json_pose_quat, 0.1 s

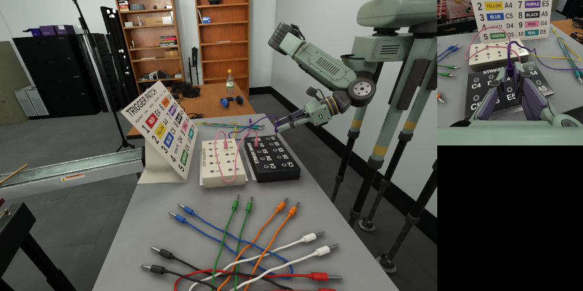R 523 319 142, 88 2 -47, 3 -100 0, 13. Base. Camera 579 1001 447, 22 -84 -49, -97 -22 -6
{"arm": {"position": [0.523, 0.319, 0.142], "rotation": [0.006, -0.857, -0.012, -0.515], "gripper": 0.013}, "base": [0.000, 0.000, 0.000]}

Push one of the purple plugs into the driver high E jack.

{"arm": {"position": [0.521, 0.320, 0.129], "rotation": [0.006, -0.857, -0.011, -0.515], "gripper": 0.000}}
